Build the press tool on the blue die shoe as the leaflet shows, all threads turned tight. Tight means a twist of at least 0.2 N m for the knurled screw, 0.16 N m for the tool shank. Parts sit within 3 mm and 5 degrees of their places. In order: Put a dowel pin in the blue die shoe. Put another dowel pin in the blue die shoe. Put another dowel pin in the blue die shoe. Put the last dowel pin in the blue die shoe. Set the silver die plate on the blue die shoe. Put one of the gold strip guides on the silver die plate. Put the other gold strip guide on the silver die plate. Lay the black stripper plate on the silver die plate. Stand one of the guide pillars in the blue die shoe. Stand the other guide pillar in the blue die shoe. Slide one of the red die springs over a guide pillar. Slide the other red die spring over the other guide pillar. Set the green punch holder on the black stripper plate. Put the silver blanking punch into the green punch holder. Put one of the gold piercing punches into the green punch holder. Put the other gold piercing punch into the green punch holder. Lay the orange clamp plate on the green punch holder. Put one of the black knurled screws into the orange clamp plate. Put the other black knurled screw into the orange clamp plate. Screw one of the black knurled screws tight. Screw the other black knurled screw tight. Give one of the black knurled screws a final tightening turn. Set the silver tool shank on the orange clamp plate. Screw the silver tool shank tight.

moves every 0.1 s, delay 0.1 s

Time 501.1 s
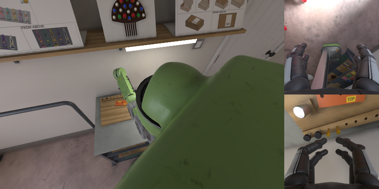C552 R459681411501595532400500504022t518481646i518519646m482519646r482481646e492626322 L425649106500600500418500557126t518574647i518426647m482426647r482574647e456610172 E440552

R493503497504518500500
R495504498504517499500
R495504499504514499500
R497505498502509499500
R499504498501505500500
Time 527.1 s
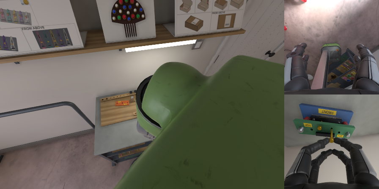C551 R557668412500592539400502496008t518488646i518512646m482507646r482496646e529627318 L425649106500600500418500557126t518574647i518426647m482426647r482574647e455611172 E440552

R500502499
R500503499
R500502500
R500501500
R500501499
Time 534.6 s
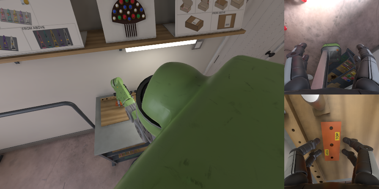C551 R453701384500600500510500400059t518463647i518537647m482537647r482463647e490627318 L425649106500600500418500557126t518574647i518426647m482426647r482574647e456611172 E440552

hold
hold
Rt500503500i500497500m500497500r500503500
Rt500508500i500492500m500492500r500509500
Rt500512500i500488500m500488500r500512500
Rt500512500i500488500m500488500r500512500
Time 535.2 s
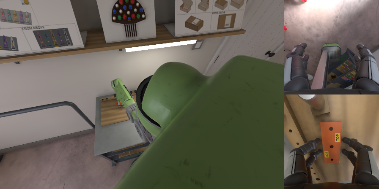C551 R453702384500600500510500400054t518465647i518535647m482536647r482465647e490627318 L425649106500600500418500557126t518574647i518426647m482426647r482574647e456611172 E440552

Rt500501500i500499500r500501500
R501501499t500510497i500483495m500485496r500516495
Rt500521492i500469488m500470489r500530488
Rt500529488i500459481m500460482r500541481
Ri500460483r500540482
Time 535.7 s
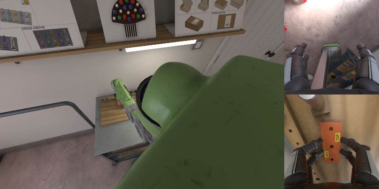C551 R452703384500600500510500400044t518470646i518530646m482530647r482470647e490627318 L425649106500600500418500557126t518574647i518426647m482426647r482574647e456611172 E440552

Rm500462484r500539483
R501499500t500527490
R501498500
R500497500
R500494500
R501491500
R501490500
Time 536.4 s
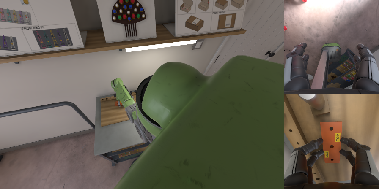C552 R453702384500600500510500400043t518471646i518530646m482530646r482471646e490627317 L425649106500600500418500557126t518574647i518426647m482426647r482574647e456611172 E440552

R501491499
R500491500
hold
hold
hold
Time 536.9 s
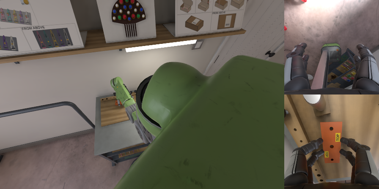C552 R453699384500600500510500400043t518471646i518530646m482530646r482471646e491627317 L425649106500600500418500557126t518574647i518426647m482426647r482574647e456611172 E440552

R501488500
R503476500
R508462503
R514455505500501500500
R522453510
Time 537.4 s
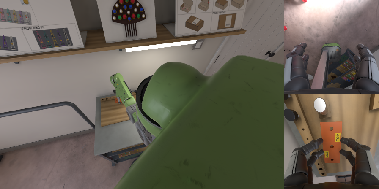C552 R455688385500600501510501400043t518471646i518530646m482530646r482471646e492626317 L426649106500600500418500557126t518574647i518426647m482426647r482574647e456611172 E440552

R531458514499502500500
R539466518499502500500
R544475520499502500500
R548483521500503499500
R549487522500503499500
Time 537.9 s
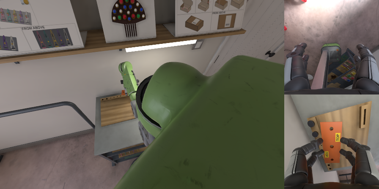C552 R473671394499600500506500400043t518471646i518530646m482530646r482471646e497620321 L425649106500600500418500557126t518574647i518426647m482426647r482574647e456611172 E440552

R550490521500503499500
R550489520500503500500
R551491517500503500500
R552490515
R552491512501502499500
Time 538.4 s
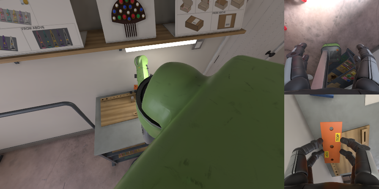C552 R500667405500600499501499400043t518471646i518530646m482530646r482471646e507616328 L425649106500600500418500557126t518574647i518426647m482426647r482574647e456611172 E440552

R552491510501503499500
R553490508500503499500
R553490506500503500500
R553490503500503500500
R553491501500503499500
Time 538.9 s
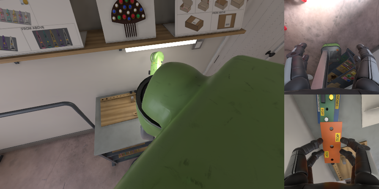C552 R528663410500600499496499400043t518471646i518530646m482530646r482471646e518611334 L425649106500600500418500557126t518574647i518426647m482426647r482574647e456611172 E440552

R554494500501503499500
R553499500501503500500
R550509499500503500500
R545518499500503499500
R531526499
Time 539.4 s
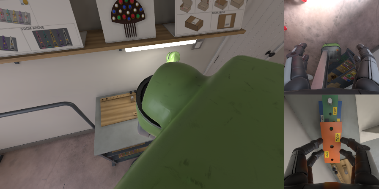C552 R555665411500600499490499400043t518471646i518530646m482530646r482471646e531607338 L425649106500600500418500557126t518574647i518426647m482426647r482574647e455611172 E440552

R517528499
R506521499
R501511499
R499503499
hold
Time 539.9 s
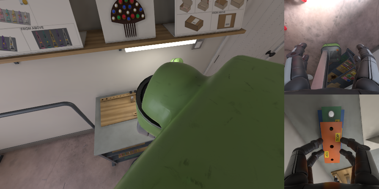C552 R563677411500600499489499401043t518471646i518530646m482530646r482471646e536608339 L425649106500600500418500557126t518574647i518426647m482426647r482574647e455611171 E440552

hold
R500498499
hold
hold
hold
hold
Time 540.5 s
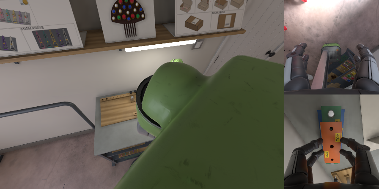C552 R563677411501600499489499401043t518471646i518530646m482530646r482471646e536608339 L425649106500600500418500557126t518574647i518426647m482426647r482574647e455611172 E440552

hold
hold
hold
R500496499
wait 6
R499499498
R499501498501501501500
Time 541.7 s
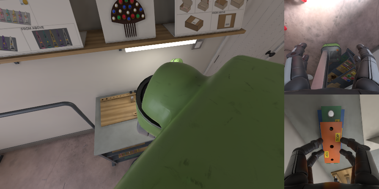C552 R563677411501600499489499401043t518471646i518530646m482530646r482471646e536608339 L425649106500600500418500557126t518574647i518426647m482426647r482574647e455611172 E440552

R499502498
R500502498
R500501499
R500500499
hold
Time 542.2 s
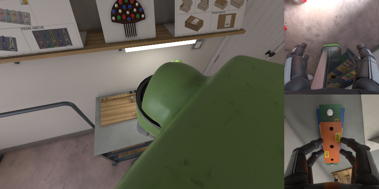C552 R562679411500600500488500401043t518471646i518530646m482530646r482471646e536609338 L425649106500600500418500557126t518574647i518426647m482426647r482574647e455611172 E440552

hold
R500500498t500521493i500469488m500470489r500530489
Rt500507499i500489498m500489498r500511498
Rt500499500i500501500m500501500r500499500
Rt500499500i500501500m500501500r500499500
Rt500499500i500502500m500502500r500499500
Rt500499500i500502500m500502500r500499500
Rt500495500i500505500m500505500r500495500
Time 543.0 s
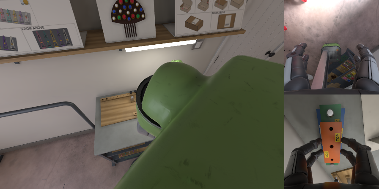C552 R563679411500600500488500401048t518468646i518532647m482532647r482468647e536609339 L425649106500600500418500557126t518574647i518426647m482426647r482574647e455611172 E440552

R499499499t500494500i500505500m500505500r500494500
hold
Rt500498500r500498500
hold
R500495499
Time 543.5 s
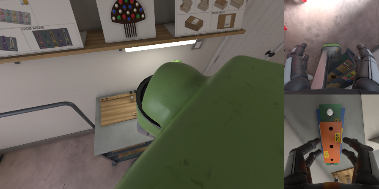C552 R562679411500600500488500401059t518462646i518537647m482537647r482462647e536609339 L425649106500600500418500557126t518574647i518426647m482426647r482574647e455611172 E440552

R500492499
R500490499
R500490499
hold
R500498499
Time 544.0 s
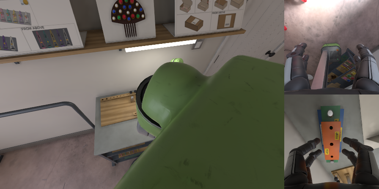C552 R562676411500600500488500401059t518462646i518537647m482537647r482462647e536609338 L425649106500600500418500557126t518574647i518426647m482426647r482574647e455611172 E440552

hold
hold
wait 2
R496491501500503500500t500506500i500494500m500494500r500506500
R491484503500506501500t500511500i500489500m500489500r500511500
R484483506500511502500t500502500i500498500m500498500r500502500
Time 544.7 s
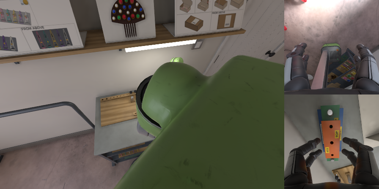C552 R561673411500600500486500401054t518465647i518535647m482535647r482465647e536608339 L425649106500600500418500557126t518574647i518426647m482426647r482574647e455611172 E440552

R478488507500515503500t500508499i500488498m500488498r500512498
R475491509501518503500t500502500i500498500m500498500r500502500
R474495510502519503500t500505500i500495500m500495500r500505500
R474497510502519503500t500504499i500494499m500494499r500506499
R474498509502519503500t500514496i500480494m500479494r500520494
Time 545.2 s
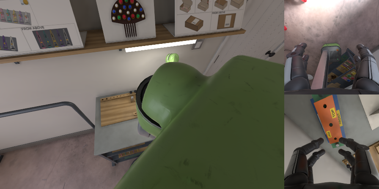C552 R549669416495600503457500410038t518473646i518527646m482527646r482473646e532607340 L425649106500600500418500557126t518574647i518426647m482426647r482574647e455611172 E440552

R474499509502519504500t500503499i500496499m500496499r500504499
R475500508502518503500t500498502i500505502m500505502r500495502
R474500507502518503500t500493503
R474500506503519503500m500507502
R474500505503519503500
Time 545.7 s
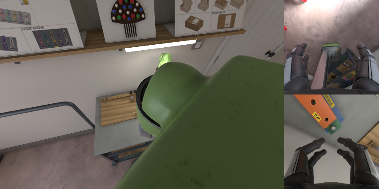C552 R535669421492599508428500430033t518475647i518524646m482524647r482476647e526610341 L425649106500600500418500557126t518574647i518426647m482426647r482574647e455611172 E440552

R474500503503519502500
R474500502503518502500
R473500501503518502500
R473500500503519502500
R473500499504519501500
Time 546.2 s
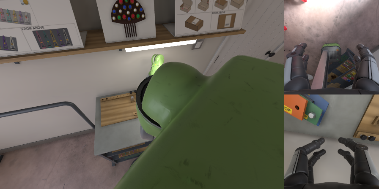C552 R522669424492598516410500456035t518475647i518526647m482525647r482474647e520615337 L425649106500600500418500557126t518574647i518426647m482426647r482574647e455611172 E440552

R473500497504519501500
R473500496503519501500
R473500496503518501500
R473500495504518501500
R473501493504519500500
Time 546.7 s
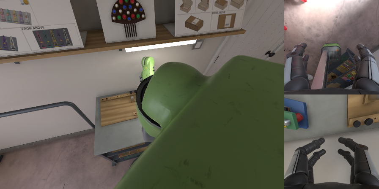C552 R506669423498597525400500493035t518475647i518526647m482525647r482474647e512621332 L425649106500600500418500557126t518574647i518426647m482426647r482574647e456611172 E440552

R473503492503519500500
R473505493503519500500
R473509493504519500500
R473516493504518499500
R474524493503517499500
